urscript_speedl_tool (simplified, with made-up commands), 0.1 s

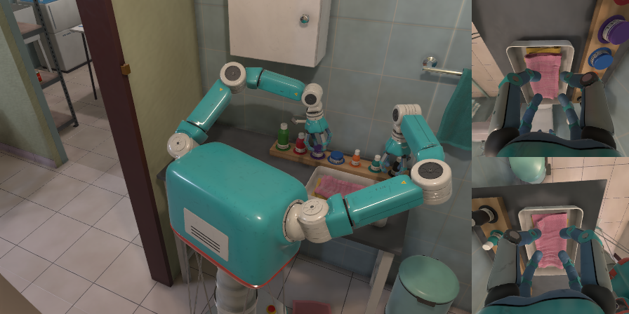R 523 824 1031, 0 100 -2, -96 -1 -26, 42, tips 0 -28 123, 28 0 123, 0 28 123, -28 0 123. L 292 822 1179, 19 98 -9, -27 14 95, 43, tips 0 28 123, 28 0 123, 0 -28 123, -28 0 123. Base. Camera 1020, -2 59 81, 100 3 0

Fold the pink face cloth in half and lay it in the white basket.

right: speedl(in_tool([0.013, 0.004, -0.020, 0.00, 0.00, 0.00]), a=5)
right: rq_move(170)
right: set_thumb([0.000, 0.000, 0.000])
right: set_index([0.000, 0.000, 0.000])
right: set_middle([0.000, 0.000, 0.000])
right: set_ring([0.000, 0.000, 0.000])
left: speedl(in_tool([0.008, 0.005, -0.019, 0.00, 0.00, 0.00]), a=5)
left: rq_move(168)
left: set_thumb([0.000, 0.000, 0.000])
left: set_index([0.000, 0.000, 0.000])
left: set_middle([0.000, 0.000, 0.000])
left: set_ring([0.000, 0.000, 0.000])
set_base([0.000, 0.000, 0.00])
